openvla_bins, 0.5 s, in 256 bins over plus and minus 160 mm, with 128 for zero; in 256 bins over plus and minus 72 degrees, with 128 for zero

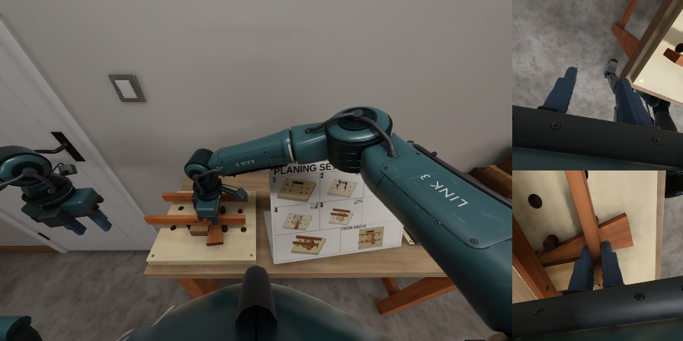R -122 146 519, -1 75 66, 1 66 -75, 11. L -422 148 442, 0 75 66, 98 -11 13, 50. Base. Head 0 41. Camera 555, 0 -75 -66

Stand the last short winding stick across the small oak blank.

129 134 135 128 128 128 0 128 128 128 128 128 128 117 128 128 128 128 128
